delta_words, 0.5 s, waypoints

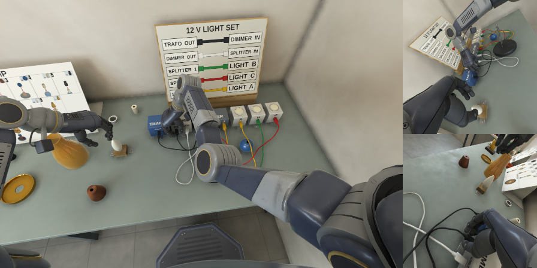R -105 644 431, 20 98 -2, -96 19 -22, 17, tips 16 32 125, 24 63 126, 6 64 125, -10 41 61, -22 40 56. L -328 505 309, 0 100 0, -74 0 -67, 28, tips 15 -26 124, 24 -68 125, 6 -68 125, -10 -40 66, -21 -40 59. Base. Camera 689, 0 84 55, 100 0 0

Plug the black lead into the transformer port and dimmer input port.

R up 9 near 3 tipaway 0 open 6t499496500i500502500m500502500r499499508l501500504 L right 0 close 1t500499500i500501500m500500500l500500500 B500500500
